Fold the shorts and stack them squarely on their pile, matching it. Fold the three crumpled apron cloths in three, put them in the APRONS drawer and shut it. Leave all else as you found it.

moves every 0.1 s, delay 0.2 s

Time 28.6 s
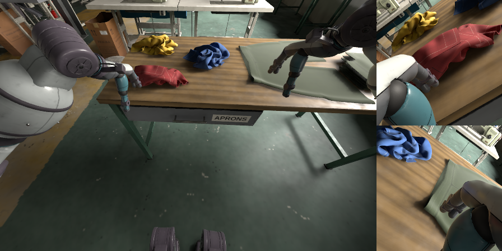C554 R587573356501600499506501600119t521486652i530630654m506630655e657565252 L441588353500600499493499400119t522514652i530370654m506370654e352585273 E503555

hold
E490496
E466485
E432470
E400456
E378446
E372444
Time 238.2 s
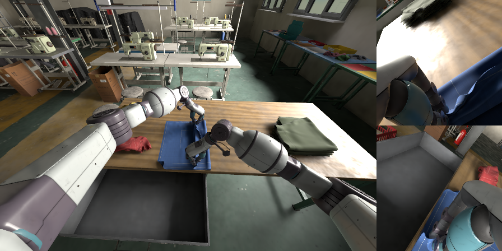C545 R509655338499600500400499494000t520550653i531561655m508561654e625613278 L517658417500600501400500503000t522454654i530438655m511439655e431580331 E500545

R526485500500501500500 L522489499500499500500
R525485500500502500500 L521489499500499500500
R523486500 L519490499
R521487500500501499500 L518490500500499499500e510492503
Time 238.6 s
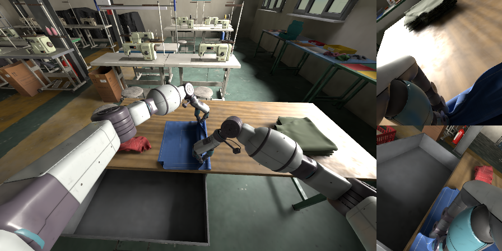C545 R519650338499600500400499496000t520550653i531562655m508561654e632607275 L525653417500600500400500502000t522454654i530438655m511439655e435578332 E500545

R520489500500501499500 L516491500
R518489500499502500500 L514491500500499500500
R517491499499502500500 L514494499500499500500
R515492499 L513494499
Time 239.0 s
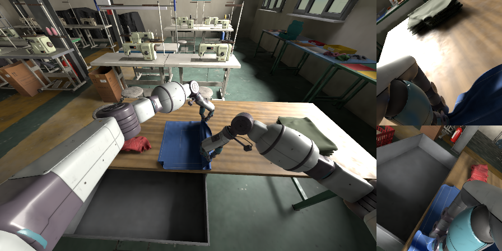C545 R529644338500600500400500498000t520550653i531562655m508561654e640601270 L533649417500600500400500500000t522454654i530438655m511439655e440575334 E500545

R513493500500501499500 L511494500500499500500
R511493501 L509494500500498500500
R510494500500502500500 L509495500
R510495500 L508496500
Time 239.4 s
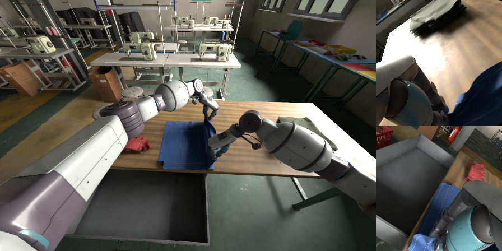C545 R534641338500600500400500500000t520550653i531562655m508561654e643599268 L537647416500600500400500499000t522454654i530438655m511439655e443574334 E500545

R508497499500502500500 L507497500
R506497500 L506497500500499500500
R505497500500501500500 L505498500
R505497500500502500500 L503498500500498500500
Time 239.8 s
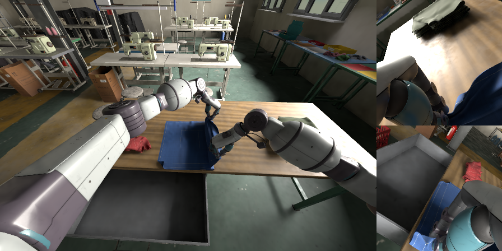C545 R538639338500600500400500503000t520550653i531562655m508561654e645596266 L541645416500600500400500498000t522454654i530438655m511439655e445573334 E500545

R504499500 L502499500
R502499500500502500500
L502500500500499499500
R499501500 L500501500500500499500
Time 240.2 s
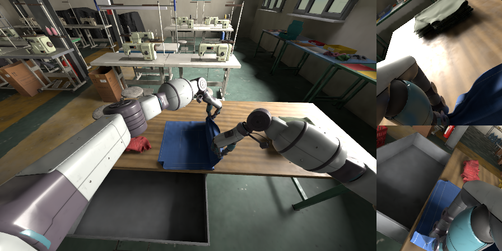C545 R540638338500600500400500505000t520550653i531562655m508561654e647595264 L542644416500600500400500495000t522454654i530438655m511439655e446573334 E500545

R498502500500499500500 L498502500500501500500
R494504500 L495503501500502500500
R490506500500498500500 L492504501500503500500
R486510499500498499500 L489507500500503500500
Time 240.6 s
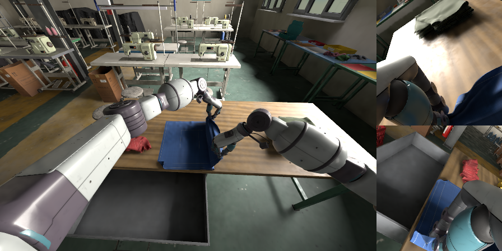C545 R540638338500600500400500506000t520550653i531562655m508561654e647595264 L542644416501600499400501496000t522454654i530438655m511439655e445573334 E500545

R485511500501498499500 L487508501500502500500
R483512500501498500500 L486509501500502500500
R483512500500498500500 L486509501500503500500
R484512500500498500500 L488509500500503500500e496501499
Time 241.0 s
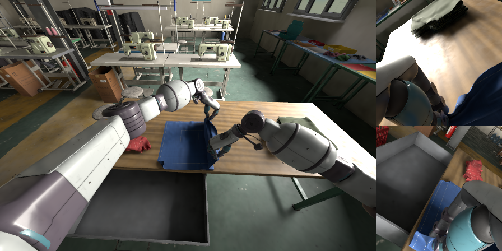C545 R535641338501600500400501503000t520550653i531562655m508561654e643599267 L538647416501600500400501499000t522454654i530438655m511439655e444575334 E500545

R485512500500498500500 L489509501500502500500e496501500
R486511500500498500500 L489508501
R487511500500498500500 L490509500500501500500
R488510500 L490508501
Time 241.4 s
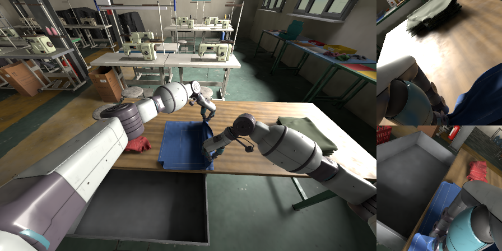C545 R528646338500600500400500500000t520550653i531562655m508561654e639603270 L533650417501600500400501502000t522454654i530438655m511439655e442576333 E500545

R488511499500499500500 L491507501
R488511499500498500500 L491509500
R488511500 L491509500
R488511500 L491509501
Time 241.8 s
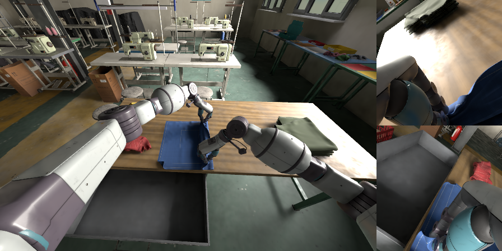C545 R523651338501600500400501498000t520550653i531562655m508561654e635607272 L529654417501600500400501503000t522454654i530438655m511439655e440578333 E500545

R489511500500499500500 L491510501
R489510500501498500500 L492508501
R491509500 L493508500
R493507500500499500500 L494505500
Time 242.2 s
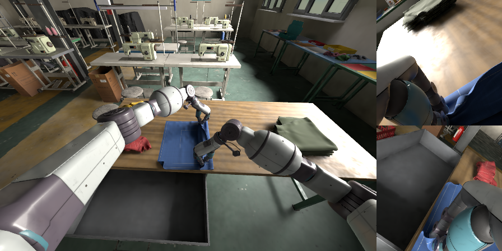C545 R517656338500600500400500496000t520550653i531562655m508561654e630611274 L525658417501600500400501503000t522454654i530438655m511439655e438580332 E500545

R495505500 L496504500
L498502501
hold
R500500500 L500500500
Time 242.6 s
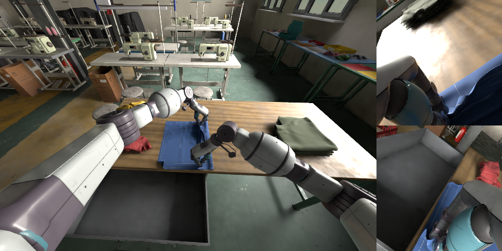C545 R515658338500600500400500495000t520550653i531562655m508561654e628612275 L523660417501600500400501503000t522454654i530438655m511439655e437581331 E500545

hold
hold
hold
hold
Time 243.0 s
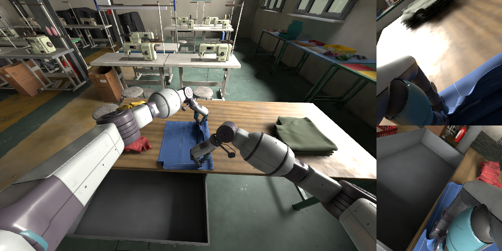C545 R514659338500600500400500495000t520550653i531562655m508561654e628612275 L523660417501600500400501503000t522454654i530438655m511439655e437581331 E500545

L499500500
hold
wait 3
Rt506535483
Rt505526489i498483492m499494496 Lt503469487i499515493m496508495
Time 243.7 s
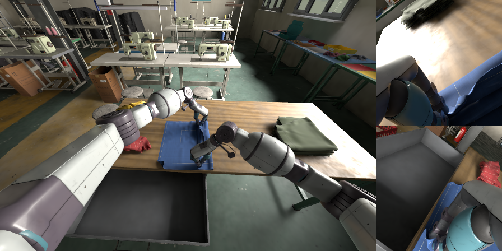C545 R514659338500600500400500495000t520550653i531562655m508561654e628612275 L522660417501600500400501503000t522454654i530438655m511439655e437581331 E500545

Rt503505497i499504500m498507499 Lt500491495i499498498m496494498
Rt502488500i500515500m498514500 Lt499508499i499485500m496481501
Rt503484501i501518500m499516500 Lt499513500i499481501m498481501
Rt502482502i500517499m499515501 Lt499515501i500484499m499486500
Rt500492501i500508500m500507501 Lt500507500i500494499m499496499
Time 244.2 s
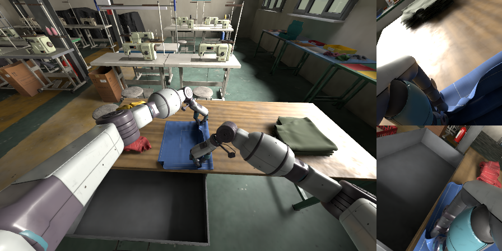C545 R514659338500600500400500495000t520549652i530568655m506568654e628612275 L522660417501600500400501503000t522452652i530432654m507431654e437581331 E500545

Rt500499500i500501500 Lt500501500i500501499
Lm500501500
hold
Ri500499500
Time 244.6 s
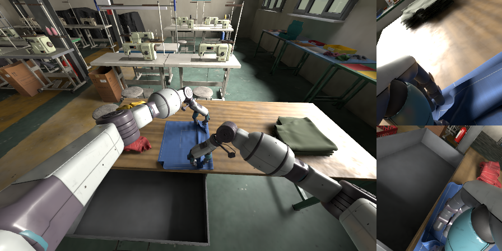C545 R514659338500600500400500495028t521534653i530582655m506581655e628612275 L522660417501600500400501503027t522466653i530418654m505419654e437581331 E500545

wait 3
R500499500 L500499500
R501495501500500499500 L500495500500500499500
R502488501500500498500 L500489499500500497500
R503482502501501496500 L500482498500500495500
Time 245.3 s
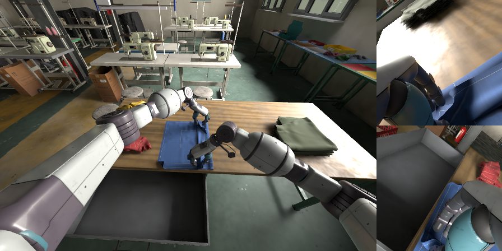C545 R514658338501600500400501495025t522535653i530581655m506581655e628612275 L522660417501600500400501503025t521465653i530419654m506419654e437581331 E500545

R503479503501502495500 L501479497499500493500e485497499
R506481505500502494500 L502482496499500492500e485500498
R509487506500502493500 L505488494500500491500e486506496
R514494509500502492500 L509496491500500490500e487513493
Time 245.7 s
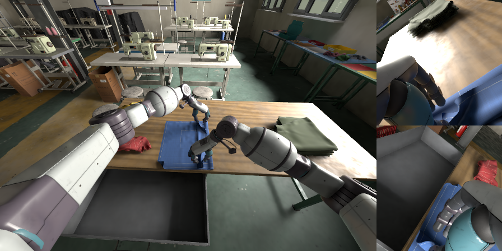C545 R516651340506600501400506497025t522535653i530581655m506581655e628609278 L523653416508600500400508503025t521465653i530419654m506419654e432580331 E500545

R519497511500502491500 L513498489500499489500
R524500513500502491500 L517501485499499489500
R527502515500502491500 L520501483499499488500
R527502515500502491500 L520502482500499488500
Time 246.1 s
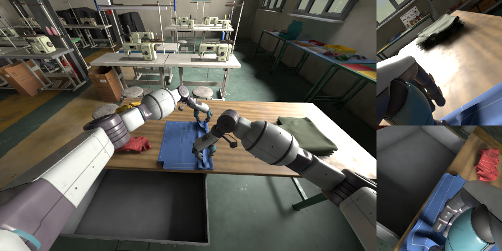C545 R523649343518598500402518499025t522535653i530581655m506581655e629605281 L528650412522598500402522502025t521465653i530419654m506419654e427584329 E500545

R524502514500501491500 L518503483500499489500
R516504512500501492500 L513503486500499490500
R509506509500501493500 L507505490500499492500
R503511506 L502511493500499495500
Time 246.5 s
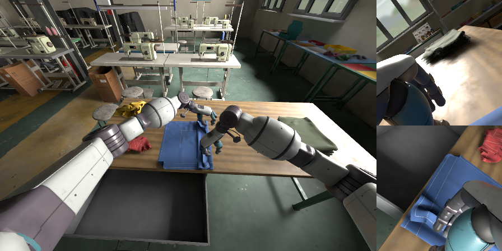C545 R534650349529596500404529501025t522535653i530581655m506581655e630602283 L536651405537593500407537501025t521465653i530419654m506419654e424593324 E500545

R500516504 L500517496e501509495
R499518502 L499518498
R498515502 L498515499
R494509501 L494509499
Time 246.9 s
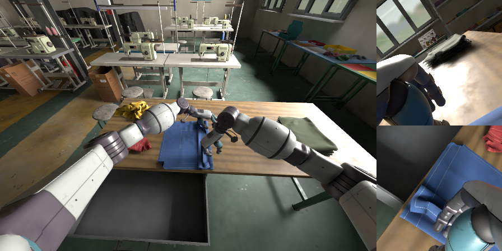C545 R536655351534594499406534502025t522535653i530581655m506581655e629602285 L537656403542591500409542500025t521465653i530419654m506419654e423599321 E500545

R488503500 L489504500
R483500500 L483500501
R479499501e487502511 L479500500
R476500501 L476500500
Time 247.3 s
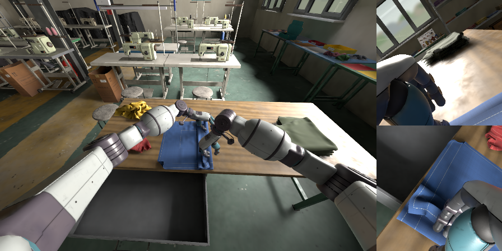C545 R532658352534594499406534502025t522535653i530581655m506581655e626604286 L534659403542591500409542500025t522465653i530419654m506419654e422601319 E500545

R474499501 L474500501
R474501499 L473501501e483498496
R474500500 L475500500e484497497
R475500501 L475499501e485498496
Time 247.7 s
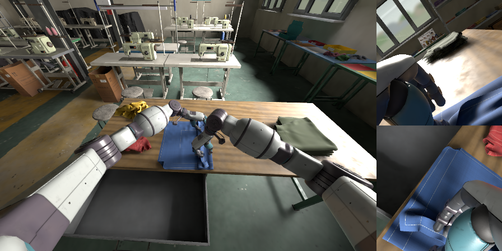C545 R521658352534594499406534502025t522535653i530581655m506581655e618607291 L522659403542591500409542499025t522465653i530419654m506419654e414601317 E500545

R476500501 L477501500e487500496
R478500500 L477501501e487500496
R478500500 L479499501e488499496
R479500500 L479500500e489499496
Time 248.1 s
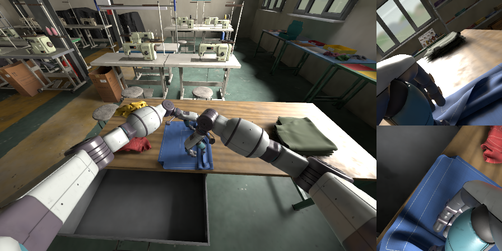C545 R512658352534594499406534502025t522535653i530581655m506581655e613608295 L514659403542591500409542499025t522465653i530419654m506419654e409601316 E500545

R479500500 L480500500e490499496
R480500500 L481500501e490499497
R481500500 L481500501e490498497
R483499501 L482499500e491498497
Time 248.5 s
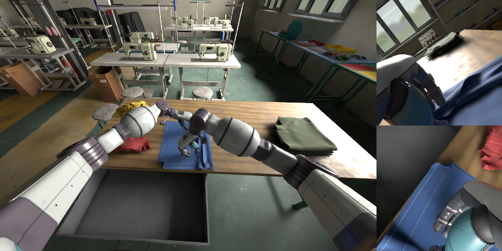C545 R504658353534594499406534502025t522535653i530581655m506581655e606610298 L505659404542591501409542500025t521465653i530419654m506419654e404601314 E500545

R483497501 L483496501e491497497
R484493500 L484493500e490496498
R485487500 L485488500e488494499
R487481501 L487481501e488492499
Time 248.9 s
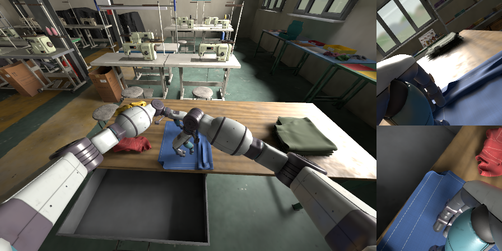C545 R496657353534594499406534502025t522535653i530581655m506581655e599611302 L497658404542591500409542500025t522465653i530419654m506419654e399600312 E500545

R490482499 L489482500e490492500
R493485499 L492486499e492494500
R494488500 L495489500e494495500
R497494501 L497494500
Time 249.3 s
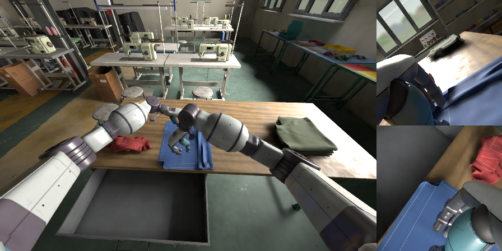C545 R492650353534594500406534502025t522535653i530581655m506581655e596609305 L493651404542591501409542500025t521465653i530419654m506419654e395597312 E500545

R499497501
hold
hold
R499500499500504500500t500498500i500502500m500502500 L499500501500501500500t500502500i500498500m500498500
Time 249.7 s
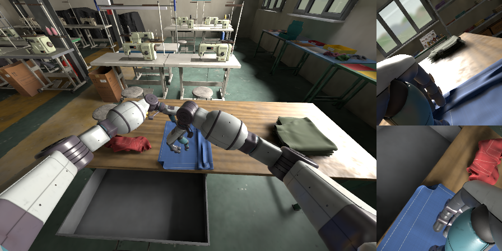C545 R490648353534594500406534502025t522535653i530581655m506581655e595608306 L492649404542591500409542500025t521465653i530419654m506419654e393596312 E500545

R499499498501508501500t500495500i500505500m500505500 L497499502500501501500t500505500i500494500m500494500
R499498497502511502500t500492500i500508500m500508500 L495499504500502502500t500505500i500495500m500495500
R499497497502513503500t500492500i500508500m500508500 L494499504500502503500
R497497496502516503500 L494499505500502504500
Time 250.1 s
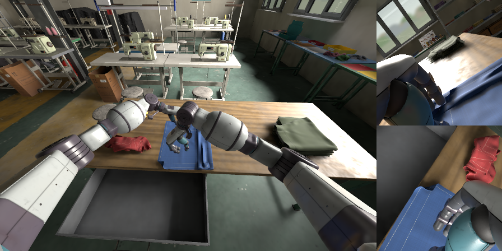C545 R490647352533594498406533509032t522532653i530584655m506584655e595609306 L491649405541591500409541501032t521468653i530416654m506416654e394595312 E500545

R497497495503518503500 L493499505500502504500
R496497495503519503500 L493498506500503504500
R496497496503518503500 L493499506500503504500
R496499495503518503500 L494499506500503504500
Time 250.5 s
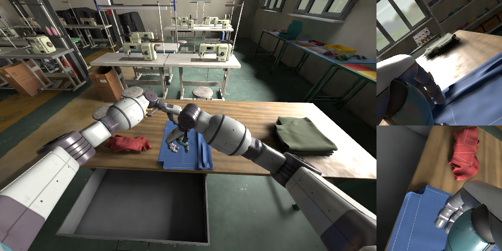C545 R489646351528596494410528532044t521526653i530590655m506591655e597612302 L488649407537593499407537504035t521470653i530414654m506414654e395593314 E500545

R496498495503518503500 L493500506500502505500
R496498495503519504500 L492499506500502505500
R495498496503519504500 L492499506501503504500
R495500495503518503500 L493500505500503504500
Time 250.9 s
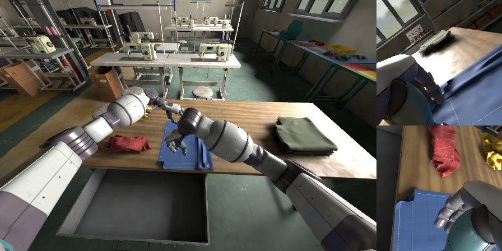C545 R486645348520598490422522559045t521526653i530591655m506591655e597618297 L484648410530595498405530508035t521470653i530414654m506414654e398589318 E500545

R495499496503518503500 L494499505500503504500
R494499495503518503500 L494499506500502504500
R494500495503518503500 L494500505501502504500
R494500495503518503500e491511493 L493499505501503505500
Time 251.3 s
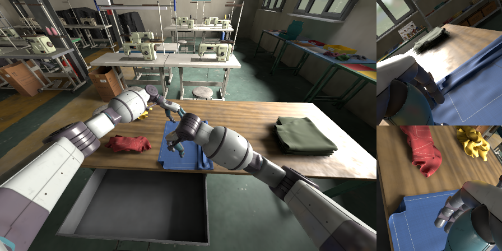C545 R484645347513599489437516576045t521526653i530591655m506591655e596622293 L482648411526597497404526512035t521470653i530414654m506414654e400587320 E500545

R495500496503519503500 L493499505500503505500
R494500496503519503500 L494499506500502504500
R493500495502518502500 L494501505500503504500
R493500496502518500500 L494500505501503504500
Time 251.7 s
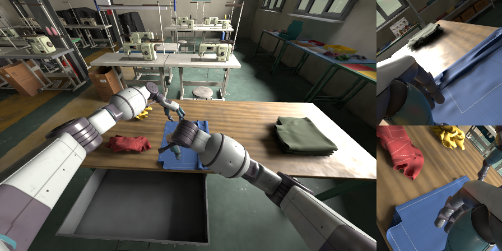C545 R481644345504599491462510592045t521526653i530591655m506591655e590628288 L478648414519598497403520515035t521470653i530414654m506414654e403583323 E500545

R492501495502519499500 L494500505501503503500
R492501495502519499500 L493501504500503503500
R491501495502519499500 L494502504500503503500
R491502496502518499500 L494502505501503504500
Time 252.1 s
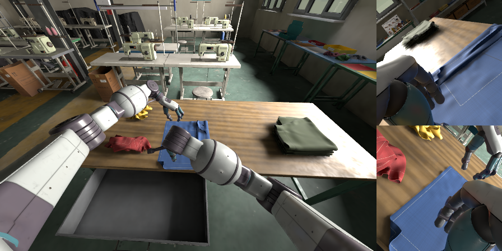C545 R479644343501600492485508599045t521526653i530591655m506591655e584632287 L476648415516599497403516519035t521470653i530414654m506414654e406581324 E500545

R490503496502518498500e473507499 L494503505501503503500e506492505
R490503496502519498500e472504501 L494502505501502503500
R488502497502518499500e472504501 L495503504501502503500
R484499498503512500500e458520477 L496504503500502503500
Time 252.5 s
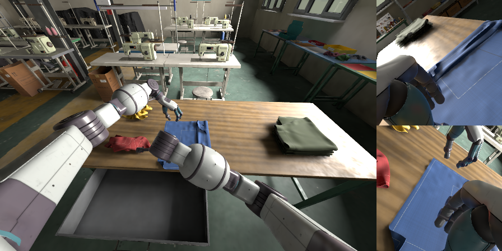C545 R475645342500600494512506599045t521526653i530591655m506591655e573636285 L473649417511599497404512524035t521470653i530414654m506414654e409579326 E500545

R487499499502507500500e440537446 L497503502500502502500
R497504496500507499500e433540428 L498501501
R503506495499508498500e451525447 L497500500501501501500
R501505496500507497500e473510474 L498501501
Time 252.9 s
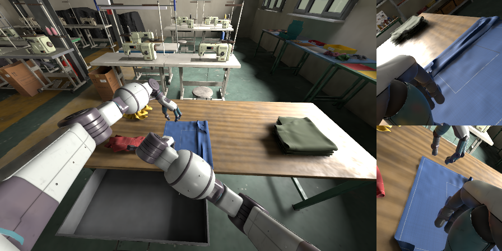C545 R470645341498600496528504596045t522526653i530591655m506591655e556645275 L472651418508600498404508526035t521470653i530414654m506414654e412577328 E500545

R498502500502507498500e482503489 L499501503500501501500
R494504500502511499500e469504480 L498504504500502502500
R490504497502516499500e454504469 L496506503500503503500
R486504495502518499500e448500467 L494504503501503503500
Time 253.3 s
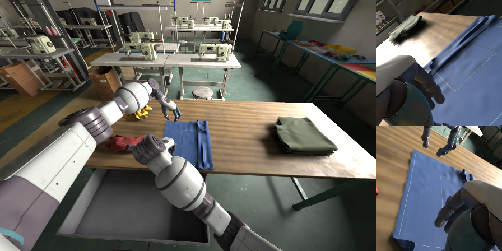C545 R470646341500600497539503592045t521526653i530591655m506591655e541651261 L471651419507600498404507528035t521470653i530414654m506414654e413577328 E500545

R486504495502518498500e451497470 L494505503501503503500
R488505496502517498500e457495476 L495506504501502503500
R490505497502515499500e465494481 L497506504501502503500
R493503499501512499500e474494487 L497503503
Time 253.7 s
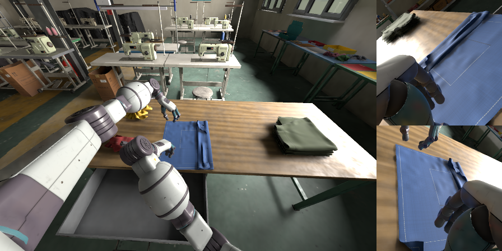C544 R466648339500600498561502579045t522526653i530591655m506591655e521652249 L469654421503600499405503532035t521470653i530414654m506414654e418576330 E500545

R494503499501508499500e481495491 L498502502500502501500
R496501499501505499500 L498501501500501501500
hold
hold
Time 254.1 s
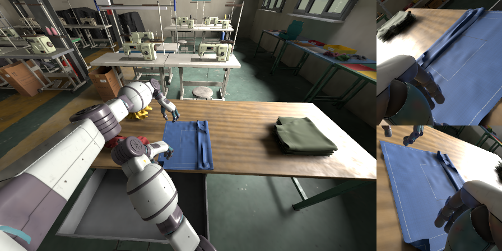C545 R463650339501600500573500568045t522526653i530591655m506591655e508649243 L467655422501600499406501534035t521470653i530414654m506414654e422575331 E500545

hold
R500503501 L499501502
R500505502500499501500e505501503 L498502503
R500509503e509502504 L496503505
R500512503e511503505 L496504505
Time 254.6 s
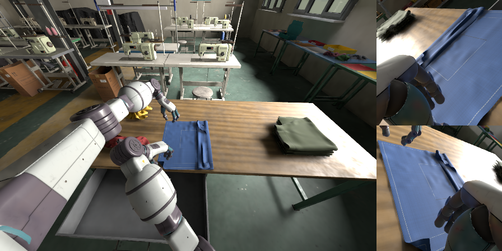C545 R463650339501600500573499568045t522526653i530591655m506591655e508649243 L467655422500600499406500534035t521470653i530414654m506414654e422575331 E500545

R500514502e511503504 L497504504
R500514501e512503504 L499505501
R499513500e511503504 L499504501501500501500
R500513500e512503504 L499505500
